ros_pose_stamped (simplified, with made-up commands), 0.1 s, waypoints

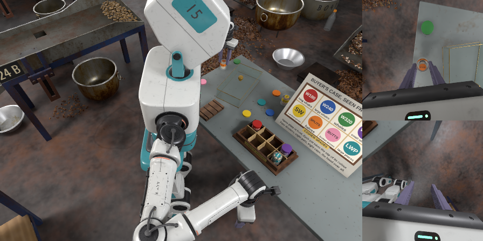R 291 -399 178, 0 0 -100, 0 -100 0, 57. L 296 588 74, 0 0 -100, 85 -53 0, 41. Base. Camera 137 -712 1109, -6 62 -78, 100 6 -3
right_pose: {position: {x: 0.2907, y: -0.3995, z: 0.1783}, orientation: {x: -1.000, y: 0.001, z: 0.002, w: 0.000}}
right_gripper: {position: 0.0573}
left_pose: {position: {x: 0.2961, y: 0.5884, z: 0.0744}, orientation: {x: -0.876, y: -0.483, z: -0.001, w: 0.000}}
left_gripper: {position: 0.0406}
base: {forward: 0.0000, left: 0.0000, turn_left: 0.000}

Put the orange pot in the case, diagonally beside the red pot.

right_pose: {position: {x: 0.2902, y: -0.3994, z: 0.1785}, orientation: {x: -1.000, y: 0.001, z: 0.002, w: 0.001}}
left_pose: {position: {x: 0.2964, y: 0.5789, z: 0.1018}, orientation: {x: -0.877, y: -0.481, z: -0.003, w: 0.002}}
left_gripper: {position: 0.0347}
base: {forward: -0.0001, left: 0.0000, turn_left: 0.000}
